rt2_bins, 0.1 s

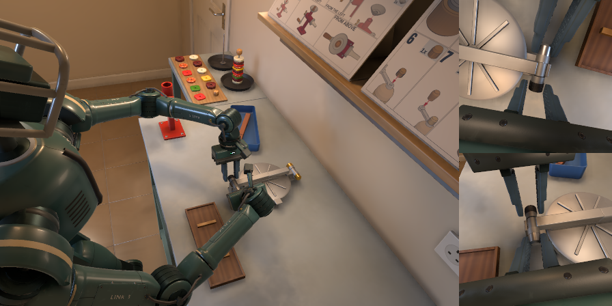R 545 105 54, -2 76 -65, 98 14 15, 19. L 535 175 58, 4 -17 -98, -99 -14 -1, 28. Base. Camera 311 -555 841, 21 72 -66, 97 -24 5

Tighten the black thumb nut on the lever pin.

0 128 128 128 128 128 128 254 128 128 128 128 128 128 189 128 128 128
